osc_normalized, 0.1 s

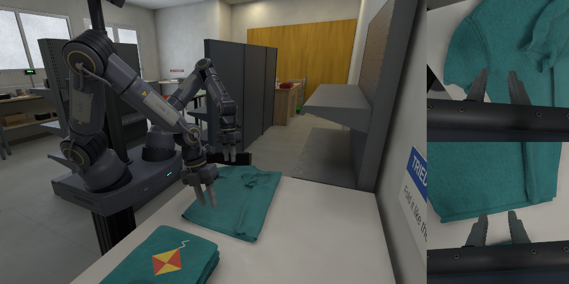R 458 -95 883, 27 0 -96, 96 -1 27, 31. L 389 235 888, 12 -15 -98, 93 -31 17, 31. Base. Camera 770 -631 1302, -44 83 -33, 89 46 -3

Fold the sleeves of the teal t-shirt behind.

[-0.036, 0.000, 0.006, -0.009, 0.025, 0.003, 0.44, -0.035, -0.010, 0.001, 0.007, 0.026, 0.097, 0.44, 0.000, 0.000, 0.000]
